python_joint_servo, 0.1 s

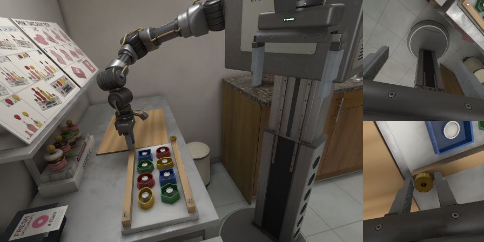R joints 67 57 -95 97 -67 -15 163, 446 -419 69, 0 0 -100, 58 81 0, 36. L joints 139 17 -115 143 -48 22 -146, 321 138 396, 0 0 -100, 0 -100 0, 110. Torso joints 894. Base. Camera 681 302 506, -52 -73 -44, -79 61 -8
right.servo_j([1.177, 0.987, -1.661, 1.687, -1.176, -0.261, 2.848])
right.gripper.move(0.036)
left.servo_j([2.428, 0.297, -2.010, 2.504, -0.831, 0.377, -2.546])
left.gripper.move(0.110)
torso.move(0.894)
base.move(0.000, 0.000, 0.000)

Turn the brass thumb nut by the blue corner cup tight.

right.servo_j([1.190, 0.987, -1.682, 1.688, -1.166, -0.256, 2.585])
